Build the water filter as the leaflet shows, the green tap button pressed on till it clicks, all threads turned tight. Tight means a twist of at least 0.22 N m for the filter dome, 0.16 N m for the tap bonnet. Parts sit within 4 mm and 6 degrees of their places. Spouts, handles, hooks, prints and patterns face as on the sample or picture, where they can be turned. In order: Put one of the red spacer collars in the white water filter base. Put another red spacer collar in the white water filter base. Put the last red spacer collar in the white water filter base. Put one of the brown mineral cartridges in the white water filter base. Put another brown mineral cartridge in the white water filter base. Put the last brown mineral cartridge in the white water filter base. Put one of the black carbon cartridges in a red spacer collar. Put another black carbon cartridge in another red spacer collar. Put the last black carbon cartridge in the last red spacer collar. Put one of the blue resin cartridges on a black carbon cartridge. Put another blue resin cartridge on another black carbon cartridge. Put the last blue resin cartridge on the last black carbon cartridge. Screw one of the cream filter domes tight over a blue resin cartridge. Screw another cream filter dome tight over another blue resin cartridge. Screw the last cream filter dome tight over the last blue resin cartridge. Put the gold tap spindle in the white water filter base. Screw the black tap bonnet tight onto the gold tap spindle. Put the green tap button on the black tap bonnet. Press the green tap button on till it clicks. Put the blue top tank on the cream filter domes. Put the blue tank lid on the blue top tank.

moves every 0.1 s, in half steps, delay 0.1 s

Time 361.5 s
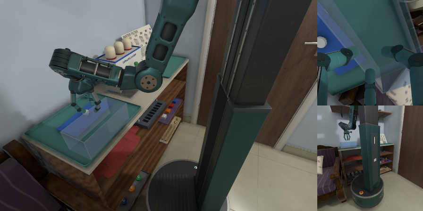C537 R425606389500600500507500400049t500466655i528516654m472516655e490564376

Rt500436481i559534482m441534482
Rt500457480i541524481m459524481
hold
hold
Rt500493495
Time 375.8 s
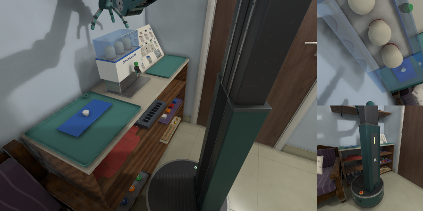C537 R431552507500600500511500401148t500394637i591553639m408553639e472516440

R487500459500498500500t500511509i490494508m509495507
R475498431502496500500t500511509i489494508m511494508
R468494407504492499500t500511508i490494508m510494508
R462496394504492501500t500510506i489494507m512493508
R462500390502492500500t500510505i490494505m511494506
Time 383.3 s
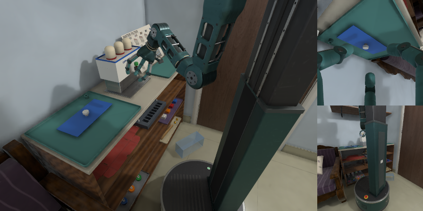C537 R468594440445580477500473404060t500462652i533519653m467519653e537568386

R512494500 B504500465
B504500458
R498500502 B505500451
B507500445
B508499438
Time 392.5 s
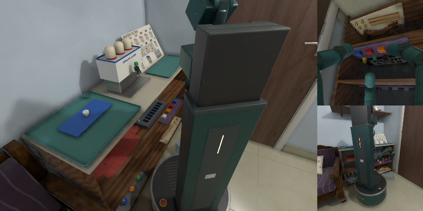C537 R588704498465580549406473478060t500462652i533519653m467519653e551676419

R500540500e500544500
R500540500e500542500
R500544500e500542500
R500542500e500542500
R500542500e500542500
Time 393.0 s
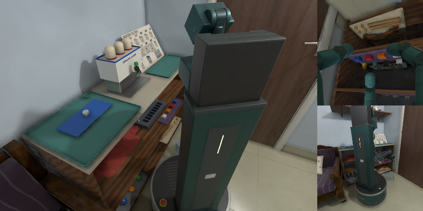C537 R588716498465580549406473478060t500462652i533519653m467519653e551687419

R500542500e500542500
R500542500e500542500
R500540500e500542500
R500542500e500542500
R500542500e500542500
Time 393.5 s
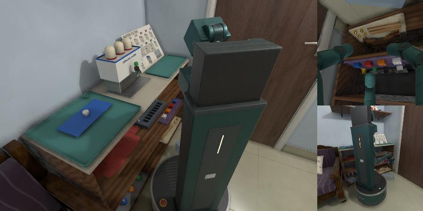C537 R588726498465580549406473478060t500462652i533519653m467519653e551698419

R500542500e500542500
R500540500e500542500
R500540500e500542500
R500540500e500542500
R500540500e500542500
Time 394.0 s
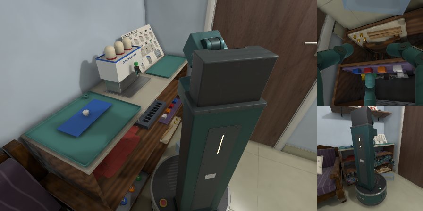C537 R588737498465580549406473478060t500462652i533519653m467519653e551709419

R500544500e500542500
R500544500e500542500
R500544500e500542500
R500540500e500542500
R500542500e500542500
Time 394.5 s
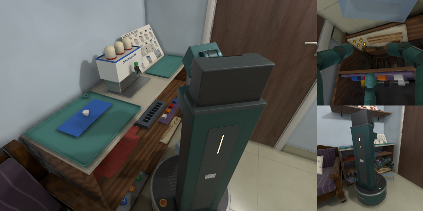C537 R588749498465580549406473478060t500462652i533519653m467519653e551720419

R500542500e500542500
R500544500e500542500
R500542500e500542500
R500540498e500542500
R500540500e500542500
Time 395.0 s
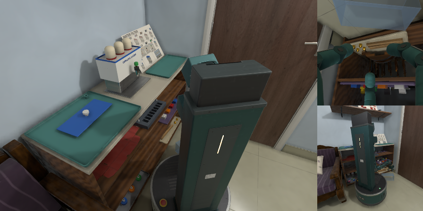C537 R588760498465580549406473478060t500462652i533519653m467519653e551731419

R500540500e500542500
R500542500e500542500
R500542500e500542500
R500542500e500542500
R500538500e500542502
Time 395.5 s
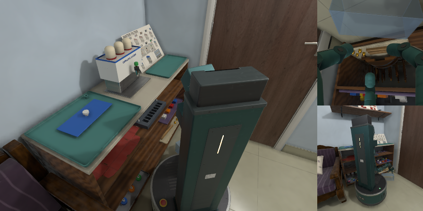C537 R588771497465580549406473478060t500462652i533519653m467519653e551742419

R500534500e502542502
R500528500e502538504
R500520500e502526502
R500512500e500514502
hold
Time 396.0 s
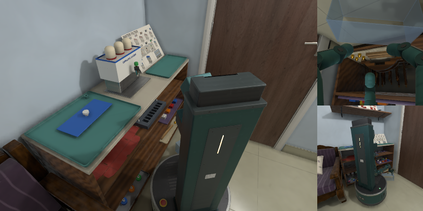C537 R588778497465580549406473478060t500462652i533519653m467519653e552752419

hold
hold
R501512492502502504500
R502526482507504507500
R504544467511506511500
R507558459516508514500
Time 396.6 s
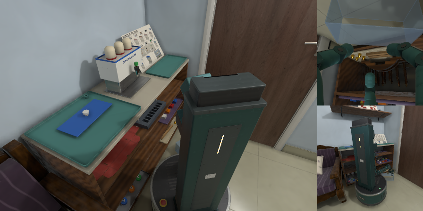C537 R588780496464578551407471478060t500462652i533519653m467519653e550753417

R506564455518510516500
R507562457516510516500
R504548469511508511500
R502534482507504505500
R499518492
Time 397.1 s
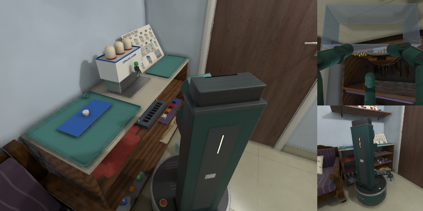C537 R590795486459565564410462481060t500462652i533519653m467519653e542754409

hold
R500500500
hold
R499500504
R490508517
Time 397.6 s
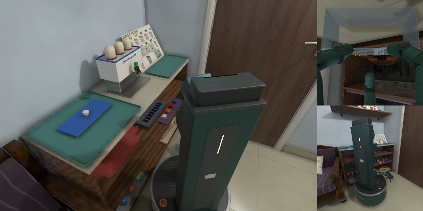C537 R589797485459564565410462481060t500462652i533519653m467519653e541754409

R480520531500498500500
R473536538
R471546542
R470546546
R470536546500500498500
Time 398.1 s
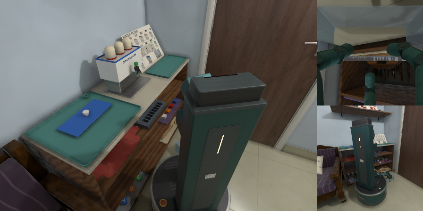C537 R583805494458564564410462480060t500462652i533519653m467519653e543754409

R471522544
R475510540
R480502533
R483500526
R488496520
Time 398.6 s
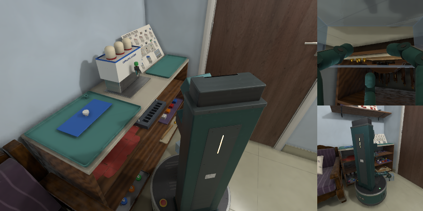C537 R577809504459565564410462480060t500462652i533519653m467519653e545754412

R492496513
R495498507
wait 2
Rt500502500i497498500m503498500
Rt500505500i495497500m505497500
hold
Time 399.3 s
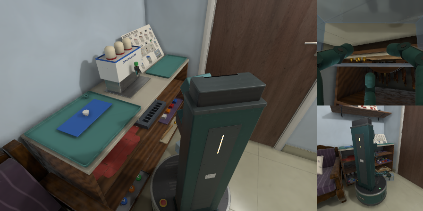C537 R575808507459565564410462480059t500462652i533519653m468519653e546754413

Rt500504500i495497500m505497500
Rt500504500i495497500m505497500
Rt500504500i495497500m505497500
Rt500504500i495497500m505497500
Rt500504500i495497500m505497500
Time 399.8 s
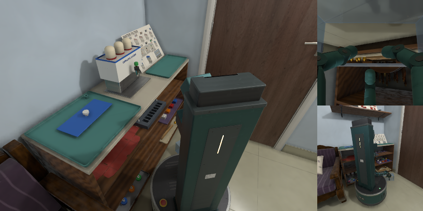C537 R575808507459565564410462480042t500469652i525514653m475514653e546754413

Rt500504500i495497500m505497500
Rt500504500i495497500m505497500
Rt500504500i495497500m505497500
Rt500504501i495497500m505497500
Rt500504500i495497499m500500499
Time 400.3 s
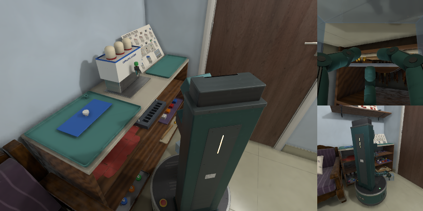C537 R575808507459565564410462480028t500475652i518510653m482511653e546754413

Rt500505500i495497500
Rt500506500i495497500
Rt500505500
Rt500506500i495497500
Rt500506500i495497500
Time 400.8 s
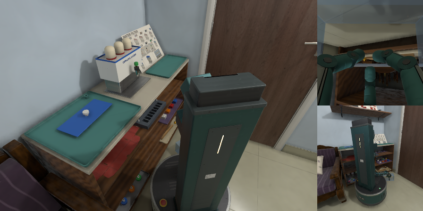C537 R575809507459565564410462480019t500482653i511506653m481511652e546754413

Rt500506499i495497499
Rt500507499i495497499
Rt500507499m501500500
hold
Rt500506500
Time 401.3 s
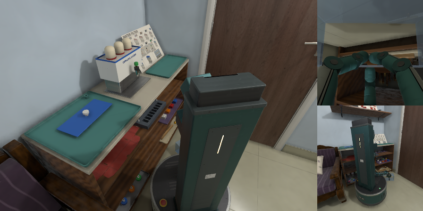C537 R575808507459565564410462480011t500489653i506503653m480512653e546754413

Rt500504498i495497497m506497498
Rt500506496i492495495m509495496
R500498500
R500494500t500508496i491495495m510494496
R500490500498500498500i492495496
R500486500494500497500
